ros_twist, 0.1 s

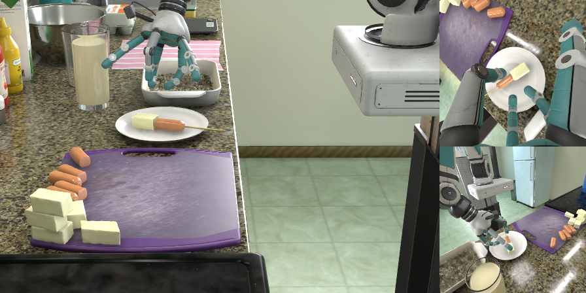R 533 -152 107, 22 52 -83, -32 -76 -56, 47, tips 0 -32 147, 107 -35 135, 18 25 146, -18 25 147, -105 -34 135. Camera 439 1357 605, -3 -92 -40, -100 3 1

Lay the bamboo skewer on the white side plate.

twist: {linear: {x: -0.016, y: -0.053, z: 0.073}, angular: {x: 0.48, y: -0.23, z: 0.00}}
gripper: {position: 0.065}
thumb: {thumb_x: 0.000, thumb_y: -0.017, thumb_z: 0.005}
index: {index_x: 0.010, index_y: 0.000, index_z: -0.004}
middle: {middle_x: 0.013, middle_y: 0.008, middle_z: 0.005}
ring: {ring_x: -0.013, ring_y: 0.019, ring_z: 0.005}
little: {little_x: 0.000, little_y: 0.000, little_z: 0.000}
